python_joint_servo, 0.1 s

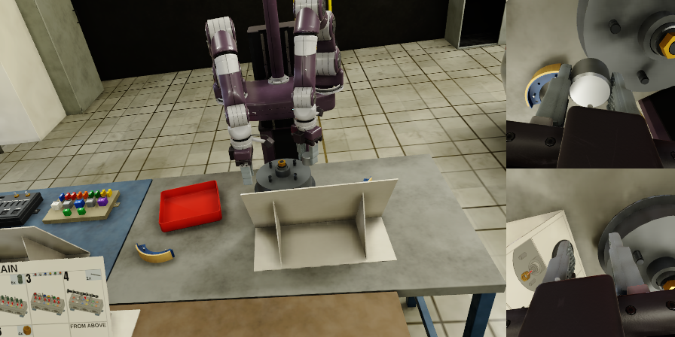R joints -12 34 15 94 0 35 102, 477 -104 1036, 1 0 -100, -100 0 -1, 40. L joints -15 23 20 111 2 26 -30, 393 95 1037, -1 -1 -100, -70 -72 1, 42. Torso joints 829. Base. Camera 1538 94 1773, -82 -14 -55, -7 99 -15
right.servo_j([-0.203, 0.601, 0.266, 1.645, -0.005, 0.615, 1.780])
right.gripper.move(0.040)
left.servo_j([-0.268, 0.406, 0.342, 1.945, 0.029, 0.453, -0.529])
left.gripper.move(0.042)
torso.move(0.829)
base.move(0.000, 0.000, 0.000)

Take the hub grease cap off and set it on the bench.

right.servo_j([-0.277, 0.535, 0.287, 1.720, 0.003, 0.591, 1.847])
left.servo_j([-0.127, 0.441, 0.361, 1.924, 0.003, 0.415, -0.646])
left.gripper.move(0.032)
